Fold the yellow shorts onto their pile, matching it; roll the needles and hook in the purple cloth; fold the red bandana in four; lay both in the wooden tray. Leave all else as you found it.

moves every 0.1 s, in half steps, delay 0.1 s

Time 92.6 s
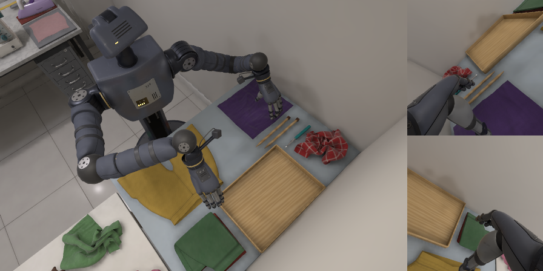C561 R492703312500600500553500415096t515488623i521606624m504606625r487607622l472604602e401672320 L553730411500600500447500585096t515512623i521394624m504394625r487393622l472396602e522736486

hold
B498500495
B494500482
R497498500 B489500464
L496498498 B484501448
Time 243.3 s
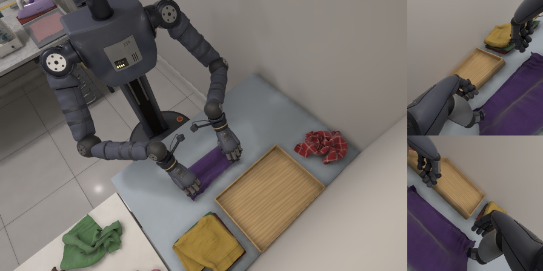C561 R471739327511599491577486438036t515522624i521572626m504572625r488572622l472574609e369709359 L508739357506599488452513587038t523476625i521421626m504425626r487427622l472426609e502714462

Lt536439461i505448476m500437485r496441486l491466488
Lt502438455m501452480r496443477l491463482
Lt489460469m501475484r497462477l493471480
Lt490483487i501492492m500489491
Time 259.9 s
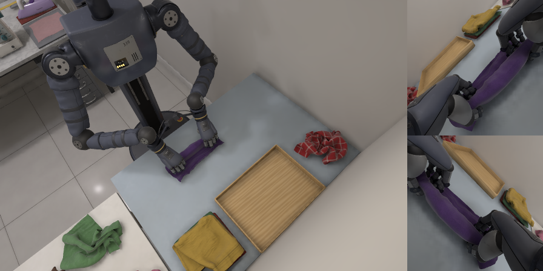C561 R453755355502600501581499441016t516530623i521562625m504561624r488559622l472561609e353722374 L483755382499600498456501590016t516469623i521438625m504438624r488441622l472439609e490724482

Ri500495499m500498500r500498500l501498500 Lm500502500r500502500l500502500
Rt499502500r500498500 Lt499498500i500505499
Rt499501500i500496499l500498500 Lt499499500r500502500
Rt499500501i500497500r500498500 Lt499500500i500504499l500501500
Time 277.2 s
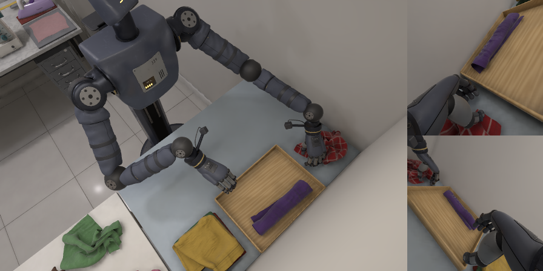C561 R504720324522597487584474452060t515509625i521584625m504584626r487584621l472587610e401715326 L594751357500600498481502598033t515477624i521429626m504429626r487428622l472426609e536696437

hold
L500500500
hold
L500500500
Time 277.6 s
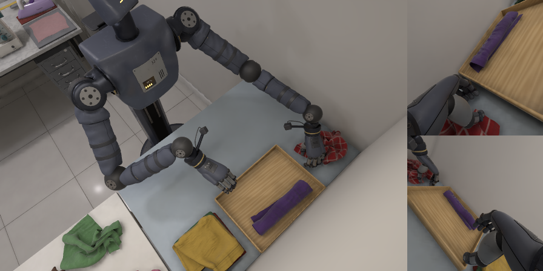C561 R504720324522597487584474452060t515509625i521584625m504584626r487584621l472587610e402715326 L594753357500600498482502598033t515477624i521429626m504429626r487428622l472426609e536696436

L502500503
L506500508
L508500511
L510502510
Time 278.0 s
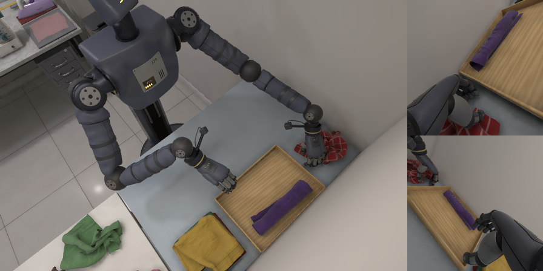C561 R504720324522597487584474452060t515509625i521584625m504584626r487584621l472587610e401715326 L595753358500600499482501598033t515477624i521429626m504429626r487428622l472426609e536696437

L510504510
L509506508
L507506510
L506506508
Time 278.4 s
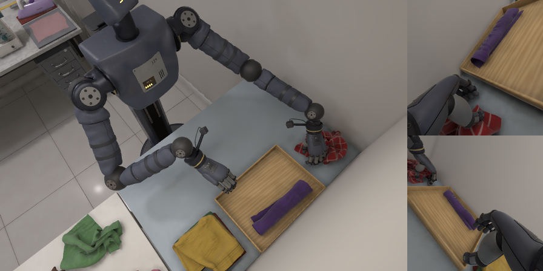C561 R504720324522597487584474452060t515509625i521584625m504584626r487584621l472587610e401715326 L597754360500600498482502598033t515477624i521429626m504429626r487428622l472426609e537696437

L506508508
L504508505
hold
hold
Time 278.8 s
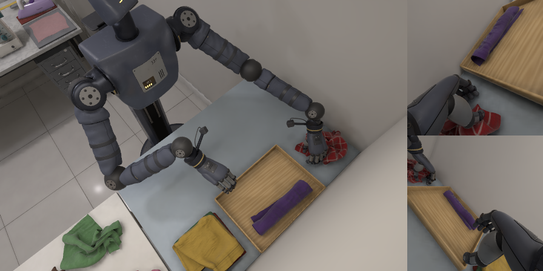C561 R504720324522597487584474452060t515509625i521584625m504584626r487584621l472587610e401715326 L598755361500600498482502598033t516477624i521429626m504429626r487428622l472426609e537695437

hold
L500506503t499496500i500506500m500506500r500505500l500505500
L499506506
L499506508i500506500m500506500r500505500l500505500
L499506508t499497501i500506500m500506500r500505500l500505500
L500506507t499497501i500506500m500506500r500505500l500506500
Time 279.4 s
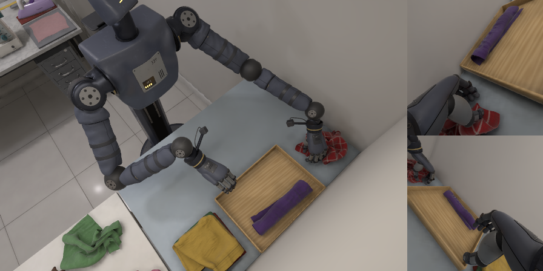C561 R504720324522597487584474452060t515509625i521584625m504584626r487584621l472587610e401715326 L598755362500600499482502598023t516473624i521435626m504434626r487433622l472431609e537696438

L500506507t499497500i500506499m500506499r500505500l501506500
L499508508t499495500i500507500m500506500r500505500l501506500
L499508508t499495500i500506500m500505500r500505500l500506500
L499506508i500505500m500505500r500505500l500506500
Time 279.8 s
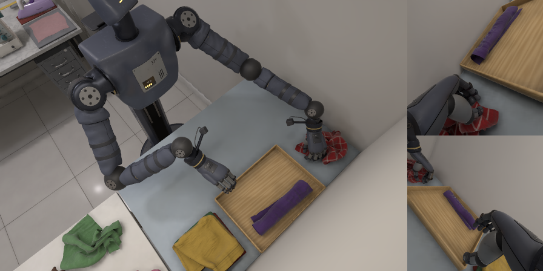C561 R504720324522597487584474452060t515509625i521584625m504584626r487584621l472587610e401715326 L597755363500600498482502598011t516468624i521442625m504442625r487439622l473438609e537697439

Lt499496500i500507500m500506500r500505500l500506500
L499506506t500495500i500506499m500506499r500505500l500506500
L499506508t500495500i500505499m500507499r500505500l500506500
Lt500494500i500504499m500506499r500506500l500506500
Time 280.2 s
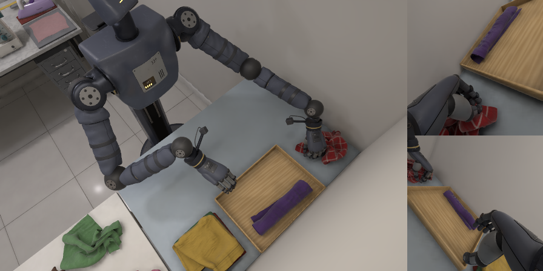C561 R504720324522597487584474452060t515509625i521584625m504584626r487584621l472587610e401715326 L597755364500600498482502598000t515463625i521449625m504447626r487445622l472445610e537697440

Lt500494500r500506500
Lt500493499r500505500
Lt500492499
Lt501484494i498507497m501505497
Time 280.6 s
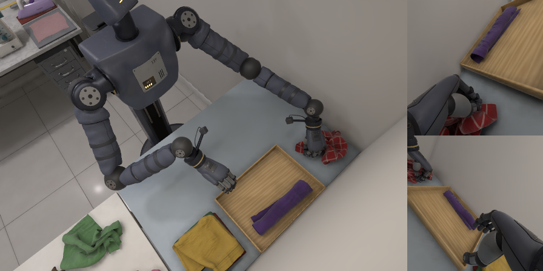C561 R504720324522597487584474452060t515509625i521584625m504584626r487584621l472587610e401715326 L597754365500600498482502598000t515461626i522450625m503451626r487452622l472451610e537697441

Lt503471486i497514493m501509495
Lt505461478i497520490m502513493
Lt505464479
Lt504473483i494515492m503511494
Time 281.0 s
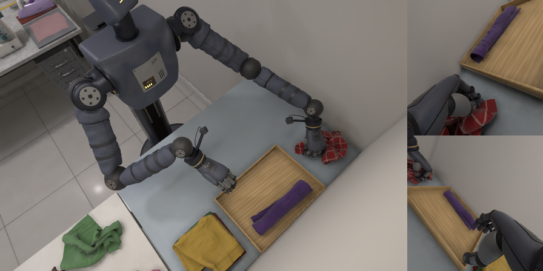C561 R504720324522597487584474452060t515509625i521584625m504584626r487584621l472587610e401715326 L597755365500600498482502598000t515450622i525454624m502452625r487453622l472451610e537698441

Lt505476485i496518491
L498498501
L497490500497502500500
L496476501494500499500
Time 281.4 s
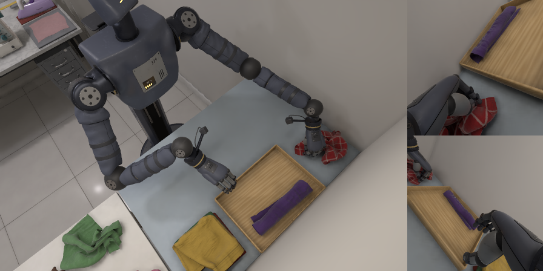C561 R504720324522597487584474452060t515509625i521584625m504584626r487584621l472587610e401715326 L597755365500600498482502598000t514446620i522452625m502453625r487453622l472451610e537698441

L492462503492500499500
L491452504490500497500
L489450506489498498500e504506542
L489450506487496500500
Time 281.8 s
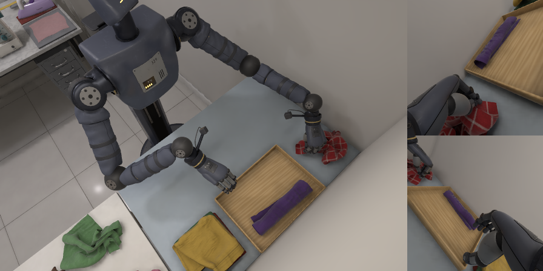C561 R504720324522597487584474452060t515509625i521584625m504584626r487584621l472587610e401715326 L596746365502600492482508598000t514446620i522452625m502453625r487453622l472451610e537700447

L490452507487496500500
L490454507488498497500
L492458506489498498500
L494472505492498499500
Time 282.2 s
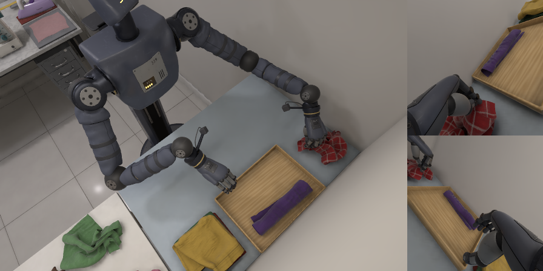C561 R504720324522597487584474452060t515509625i521584625m504584626r487584621l472587610e402715326 L593736366504598483480517596000t514446620i522452625m502453625r487453622l472451610e537701456

L497482502
hold
hold
L500500500
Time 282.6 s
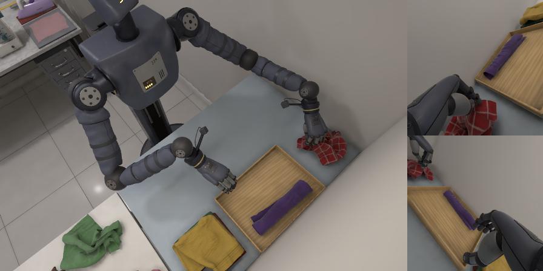C561 R504720324522597487584474452060t515509625i521584625m504584626r487584621l472587610e402715326 L593733367504598480479520596000t514446620i522452625m502453625r487453622l472451610e537701459

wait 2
L498494501497500500500
L500486503494500499500
L498474504492500499500
L496462505489498498500
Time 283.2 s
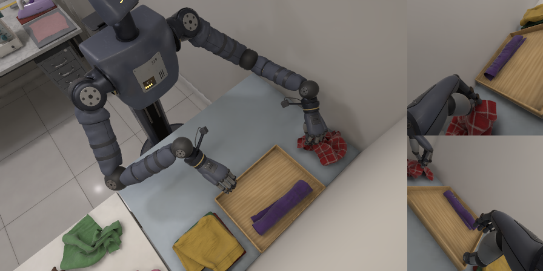C561 R504720324522597487584474452060t515509625i521584625m504584626r487584621l472587610e402715326 L593732367505598479479522595000t514446620i522452625m502453625r487453622l472451610e536701459

L494450505485498496500
L490438507482498496500
L489428508479498495500
L486424505478498497500m503510495
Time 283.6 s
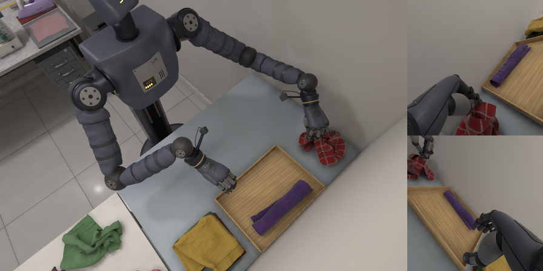C561 R504720324522597487584474452060t515509625i521584625m504584626r487584621l472587610e402715326 L592721368508595468479533592000t514446620i522452625m502453625r487453622l472451610e536702464

L486424505476498495500
R500500500 L484424505476498495500
L482424503479498495500
L480424503482498496500
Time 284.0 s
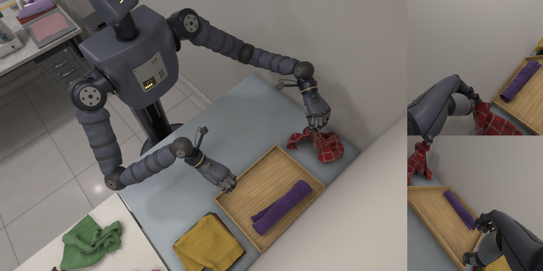C561 R504720324522597487584474452060t515509625i521584625m504584626r487584621l472587610e402715326 L589704368512587453479549585000t514446620i522452625m502453625r487453622l472451610e535702470

L478422501482500496500
L476422498482500496500
L473424497482500496500
L469426495482502496500
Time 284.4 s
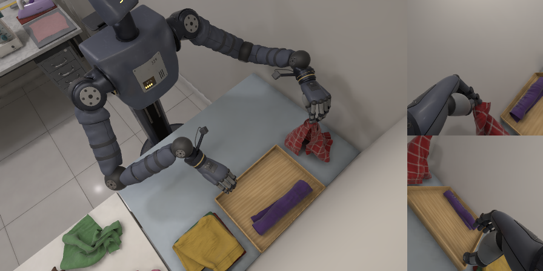C561 R504720324522597487584474452060t515509625i521584625m504584626r487584621l472587610e402715326 L584687368515580442480560577000t514446620i522452625m502453625r487453622l472451610e535702472

L468428494482502496500
L467428492482500496500
L466432488485500496500
L465434486485500496500
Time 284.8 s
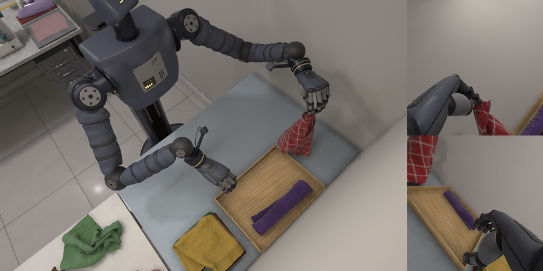C561 R504720324522597487584474452060t515509625i521584625m504584626r487584621l472587610e402715326 L578671366517571432483570569000t514446620i522452625m502453625r487453622l472451610e535702471

L461436484488500497500
L458436484490500497500
L455440479492500499500
L452442476492500499500
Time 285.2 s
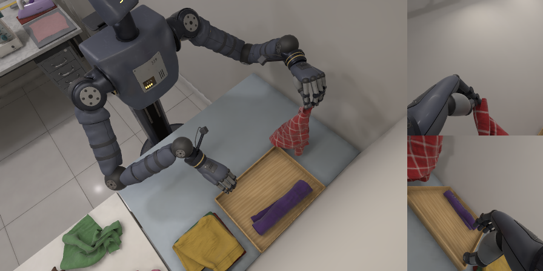C561 R504720324522597487584474452060t515509625i521584625m504584626r487584621l472587610e402715326 L570657363519564426484577562000t514446620i522452625m502453625r487453622l472451610e537701466

L451446474492500499500
L453454477493500498500
L460464480494502499500
L469470485
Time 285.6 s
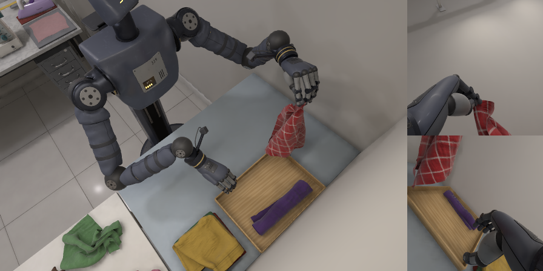C561 R504720324522597487584474452060t515509625i521584625m504584626r487584621l472587610e402715326 L560645357520559422485580558000t514446620i522452625m502453625r487453622l472451610e538699457

L480480490497500500500
L487490492
hold
L497496500
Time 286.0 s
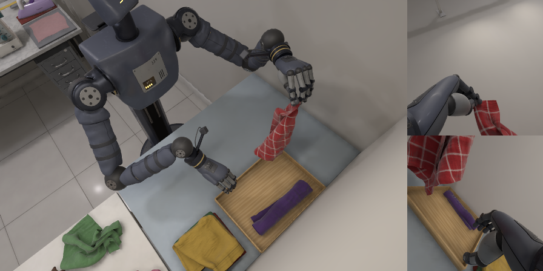C561 R504720324522597487584474452060t515509625i521584625m504584626r487584621l472587610e402715326 L555641354520558421486582556000t514446620i522452625m502453625r487453622l472451610e539698453

hold
hold
hold
B498500498
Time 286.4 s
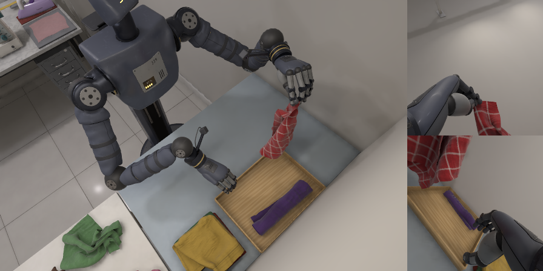C561 R504720324522597487584474452060t515509625i521584625m504584626r487584621l472587610e402715326 L554640354520558421486582556000t514446620i522452625m502453625r487453622l472451610e539697452

B489500491
B475500480
L494496505499500498500 B460501467
R489494506 L486492508 B450502458
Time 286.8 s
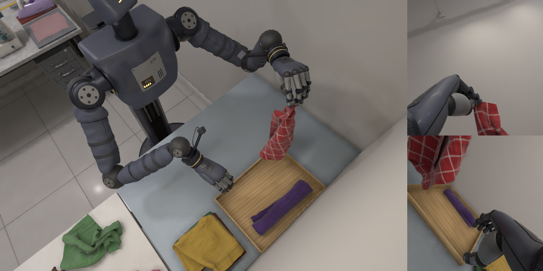C561 R499721325521597487583475450060t515509625i521584625m504584626r487584621l472587610e396715330 L551642354518558421486581557000t514446620i522452625m502453625r487453622l472451610e536697453

B444503454
L496498501 B444502456
B449502461
B460501468
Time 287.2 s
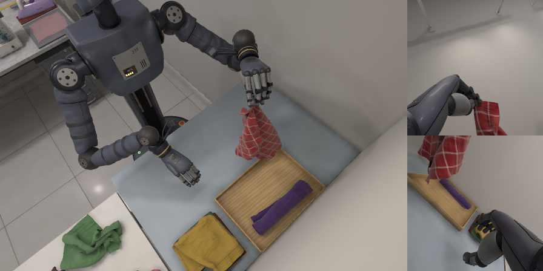C561 R468720333520597484575474440060t515509625i521584625m504584626r487584621l472587610e367715351 L522640355508557419495582557000t514446620i522452625m502453625r487453622l472451610e522698454

B473501478
hold
R506504495 L508504494
hold
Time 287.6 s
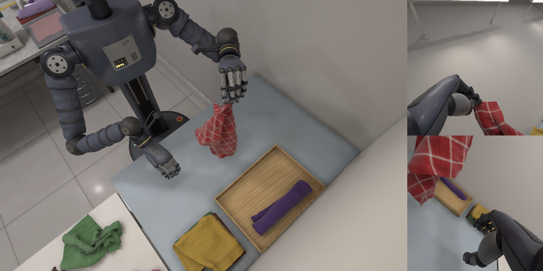C561 R452720340519597482571474435060t515509625i521584625m504584626r487584621l472587610e353715364 L507640358502557418499582557000t514446620i522452625m502453625r487453622l472451610e515698456

hold
hold
L494496505
hold
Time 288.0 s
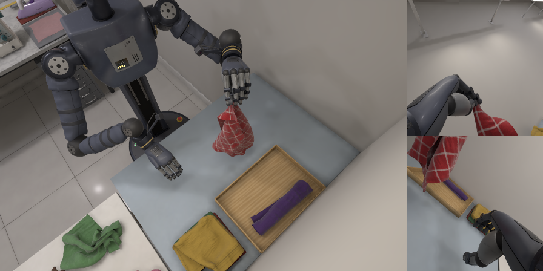C561 R454720339519597483571475435060t515509625i521584625m504584626r487584621l472587610e354715363 L510641357502557418498582557000t514446620i522452625m502453625r487453622l472451610e515698456

hold
hold
hold
hold
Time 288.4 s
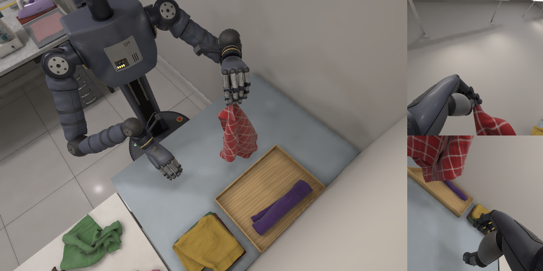C561 R454721339519597483571475435060t515509625i521584625m504584626r487584621l472587610e354715363 L510641357502557418498582557000t514446620i522452625m502453625r487453622l472451610e515698456

hold
hold
hold
hold
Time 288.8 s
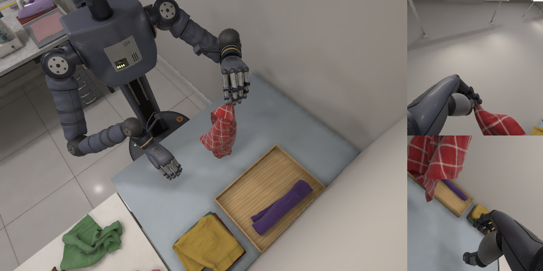C561 R454720339519597483571474435060t515509625i521584625m504584626r487584621l472587610e354715363 L509641357502557418498582557000t514446620i522452625m502453625r487453622l472451610e515698456

hold
hold
hold
hold
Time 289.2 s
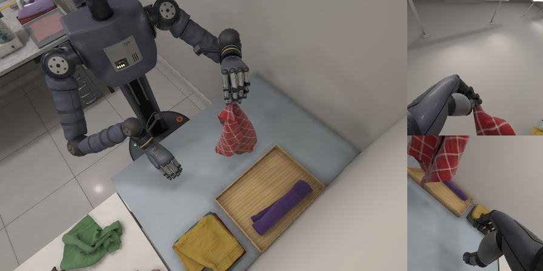C561 R454720339519597483571474435060t515509625i521584625m504584626r487584621l472587610e354715363 L509641357502557418498582557000t514446620i522452625m502453625r487453622l472451610e515698456

hold
hold
hold
hold
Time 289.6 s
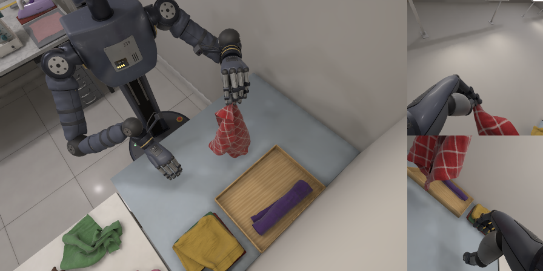C561 R454720339519597483571474435060t515509625i521584625m504584626r487584621l472587610e354715363 L509641357502557418498582557000t514446620i522452625m502453625r487453622l472451610e515698456

hold
hold
hold
hold
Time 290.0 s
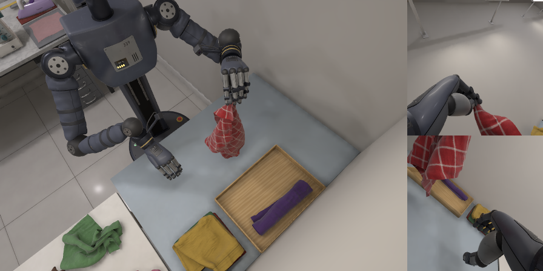C561 R454720339519597483571474435060t515509625i521584625m504584626r487584621l472587610e354715363 L509641357502557418498582557000t514446620i522452625m502453625r487453622l472451610e515698456

hold
hold
hold
hold
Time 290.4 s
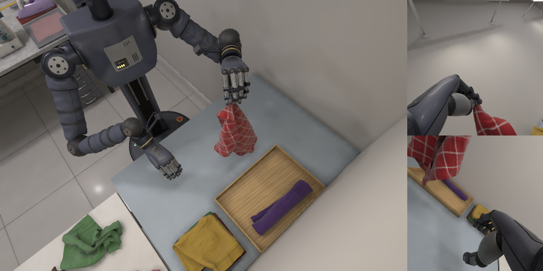C561 R454720339519597483571474435060t515509625i521584625m504584626r487584621l472587610e354715363 L509641357502557418498582557000t514446620i522452625m502453625r487453622l472451610e515698456

hold
hold
hold
hold
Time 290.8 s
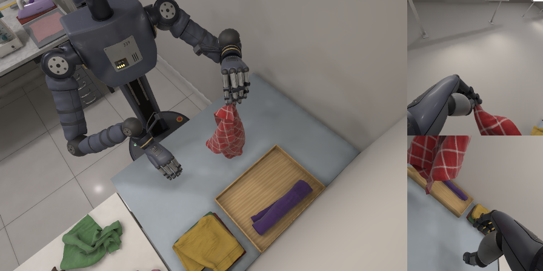C561 R454720339519597483571474435060t515509625i521584625m504584626r487584621l472587610e354715363 L509641357502557418498582557000t514446620i522452625m502453625r487453622l472451610e515698456

hold
hold
hold
hold
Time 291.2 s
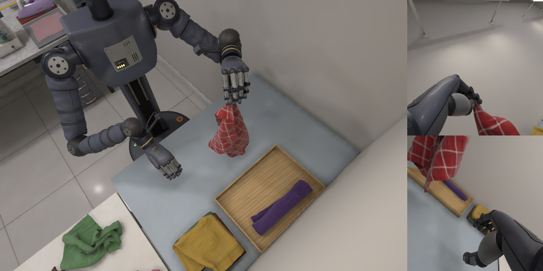C561 R454720339519597483571474435060t515509625i521584625m504584626r487584621l472587610e354715363 L509641357502557418498582557000t514446620i522452625m502453625r487453622l472451610e515698456

hold
hold
hold
hold
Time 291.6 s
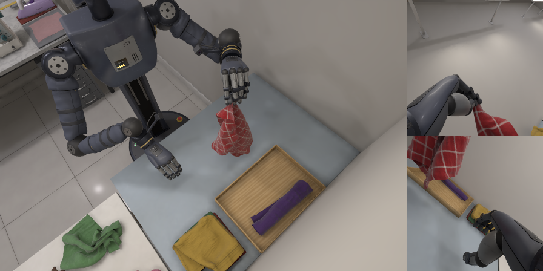C561 R454720339519597483571474435060t515509625i521584625m504584626r487584621l472587610e354715363 L509641357502557418498582557000t514446620i522452625m502453625r487453622l472451610e515698456

hold
hold
hold
hold
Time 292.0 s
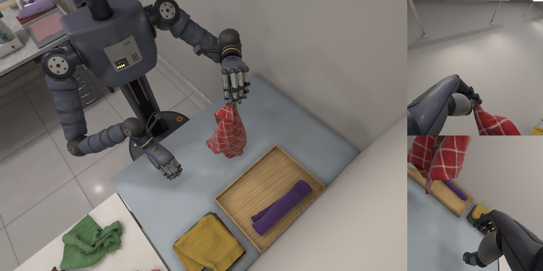C561 R454720339519597483571474435060t515509625i521584625m504584626r487584621l472587610e354715363 L509641357502557418498582557000t514446620i522452625m502453625r487453622l472451610e515698456

hold
hold
hold
hold
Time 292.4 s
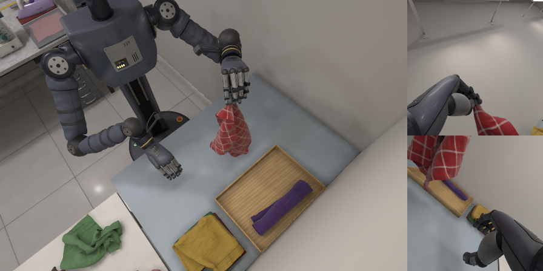C561 R454720339519597483571474435060t515509625i521584625m504584626r487584621l472587610e354715363 L509641357502557418498582557000t514446620i522452625m502453625r487453622l472451610e515698456

hold
hold
hold
hold
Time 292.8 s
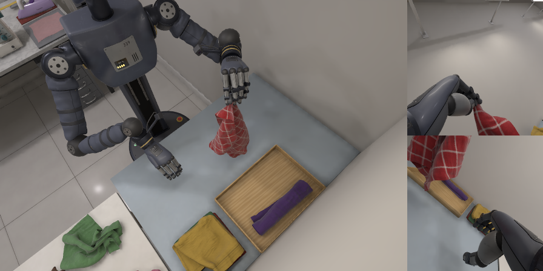C561 R454720339519597483571474435060t515509625i521584625m504584626r487584621l472587610e354715363 L509641357502557418498582557000t514446620i522452625m502453625r487453622l472451610e515698456

hold
hold
hold
hold
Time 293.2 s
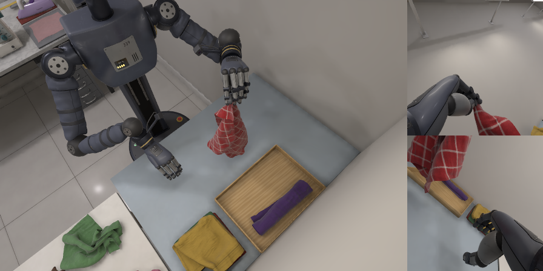C561 R454720339519597483571474435060t515509625i521584625m504584626r487584621l472587610e354715363 L509641357502557418498582557000t514446620i522452625m502453625r487453622l472451610e515698456

hold
hold
hold
hold
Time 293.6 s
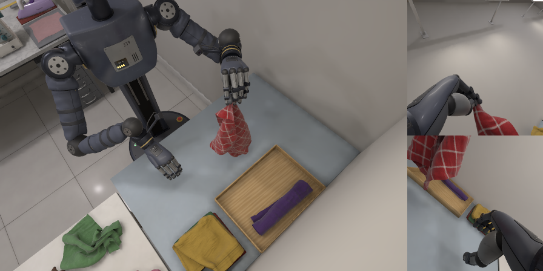C561 R454720339519597483571474435060t515509625i521584625m504584626r487584621l472587610e354715363 L509641357502557418498582557000t514446620i522452625m502453625r487453622l472451610e515698456

hold
hold
hold
hold
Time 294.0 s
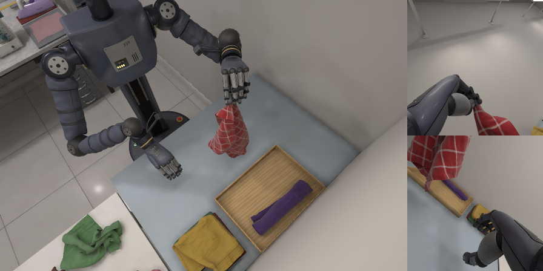C561 R454720339519597483571474435060t515509625i521584625m504584626r487584621l472587610e354715363 L509641357502557418498582557000t514446620i522452625m502453625r487453622l472451610e515698456

hold
hold
hold
hold
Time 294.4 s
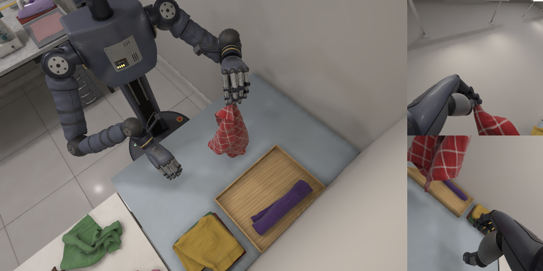C561 R454720339519597483571474435060t515509625i521584625m504584626r487584621l472587610e354715363 L509641357502557418498582557000t514446620i522452625m502453625r487453622l472451610e515698456

hold
hold
hold
hold
R500500500502500499500 L499498498
